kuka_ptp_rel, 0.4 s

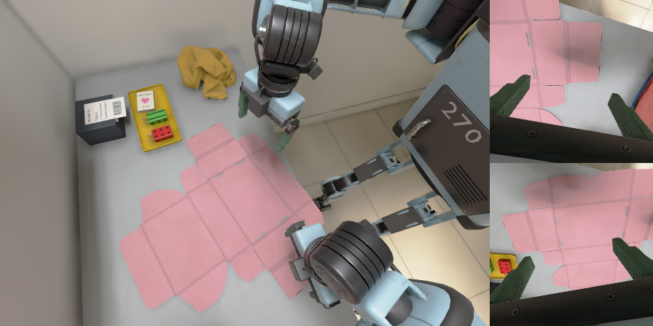R joints 100 45 -70 111 83 -98 41, 480 -199 224, 12 6 -99, -38 92 2, 110. L joints 99 24 -81 95 -99 95 -110, 490 83 147, -1 0 -100, 0 100 0, 110. Torso joints 455. Base. Camera 629 43 646, -18 -38 -91, -94 34 5

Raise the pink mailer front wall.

R: PTP_REL {A1 3.13, A2 2.17, A3 -6.68, A4 1.62, A5 3.97, A6 0.75, A7 6.17}
L: PTP_REL {A1 0.18, A2 0.04, A3 0.09, A4 0.13, A5 0.06, A6 0.11, A7 0.08}
SET_torso({t1 -0.8})
